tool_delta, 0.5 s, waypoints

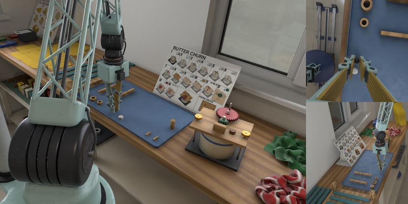R -147 666 1004, 0 100 0, 66 0 75, 16. Base. Camera 716, 3 53 85, 100 -7 0

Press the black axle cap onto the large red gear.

R344571418501500529484 B500500500
